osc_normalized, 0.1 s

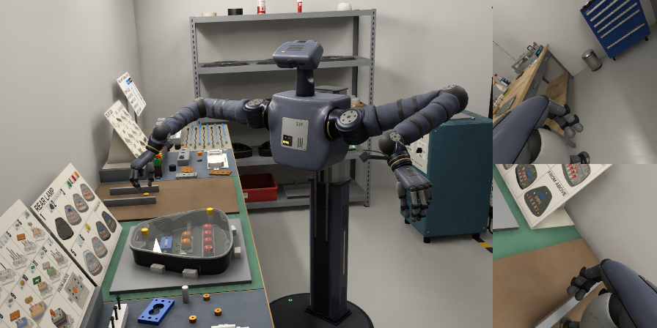R 490 -478 96, 0 0 -100, 98 -21 0, 31, tips 15 24 124, 24 70 125, 7 69 125, -10 40 66, -22 39 59. L 331 573 182, 9 16 -98, -49 -85 -19, 27, tips 15 -26 124, 23 -68 126, 6 -67 126, -10 -40 66, -21 -39 60. Base. Camera 1558 1124 734, -69 -66 -29, -68 73 -4

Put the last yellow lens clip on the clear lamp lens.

[-0.069, -0.098, -0.016, 0.000, 0.000, 0.000, 0.35, 0.000, 0.000, 0.000, 0.000, 0.000, 0.000, 0.000, 0.000, 0.000, 0.000, 0.000, 0.000, 0.000, 0.000, 0.000, 0.000, 0.000, 0.000, 0.000, 0.000, 0.000, 0.44, 0.000, 0.000, 0.000, 0.000, 0.000, 0.000, 0.000, 0.000, 0.000, 0.000, 0.000, 0.000, 0.000, 0.000, 0.000, 0.000, 0.000, 0.000]
